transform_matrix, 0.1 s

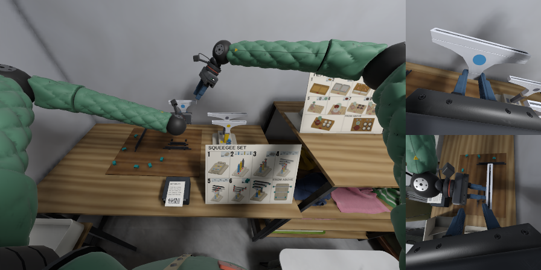R 760 104 390, -20 52 -83, 94 34 -1, 40. L 777 188 264, 94 8 -34, 9 -100 1, 25. Base. Camera 148 11 698, 73 8 -68, 11 -99 0
right matrix: -0.282 0.939 -0.198 0.760 0.783 0.345 0.517 0.104 0.554 -0.009 -0.833 0.390; gripper: 0.040
left matrix: 0.342 0.088 0.936 0.777 0.038 -0.996 0.079 0.188 0.939 0.009 -0.344 0.264; gripper: 0.025
base: 0.000 0.000 0.000

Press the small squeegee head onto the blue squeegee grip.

right matrix: -0.120 0.989 -0.092 0.783 0.790 0.151 0.595 0.144 0.602 -0.002 -0.799 0.377
left matrix: 0.344 0.088 0.935 0.777 0.036 -0.996 0.080 0.188 0.938 0.007 -0.346 0.264; gripper: 0.002
